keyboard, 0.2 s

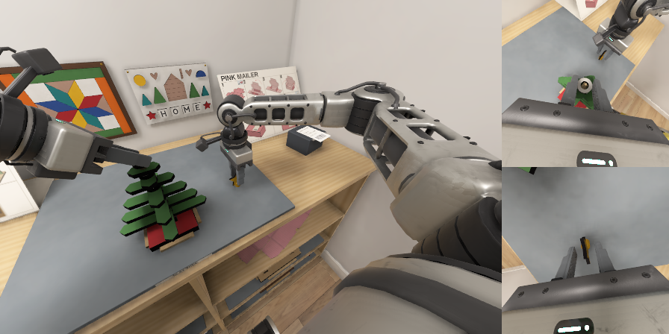R -43 354 385, 0 100 0, -51 0 86, 34. L -208 179 246, 34 71 62, 88 0 -48, 27. Base. Head -31 39. Camera 405, 0 63 77, 100 0 0

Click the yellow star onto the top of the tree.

R> f7 L> x26
